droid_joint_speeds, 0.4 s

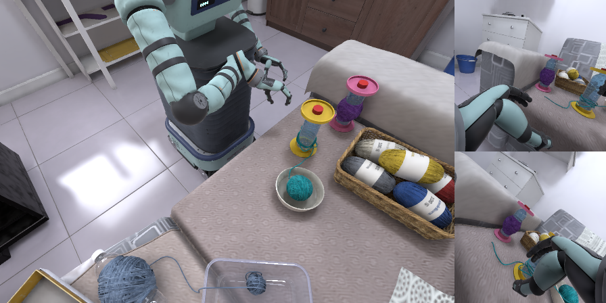R joints 67 24 -96 117 14 -101 130, 386 71 128, 28 22 -94, 87 36 34, 45, tips 13 10 104, 18 68 105, 3 68 105. L joints -40 15 -18 117 42 20 25, 253 211 87, 66 -56 -50, -65 -76 0, 68, tips 13 1 105, 18 -80 105, 3 -80 105. Torso joints 83. Camera 734 -471 677, -46 37 -81, 67 74 -4

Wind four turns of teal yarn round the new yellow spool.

[-0.26, 0.57, -0.01, 0.62, -0.25, -0.37, 0.23, 0.44, 0.000, 0.000, 0.000, 0.000, 0.000, 0.000, 0.000, 0.000, 0.000, 0.00, 0.00, 0.00, 0.00, 0.00, 0.00, 0.00, 0.15, 0.000, 0.000, 0.000, 0.000, 0.000, 0.000, 0.000, 0.000, 0.000, 0.000]
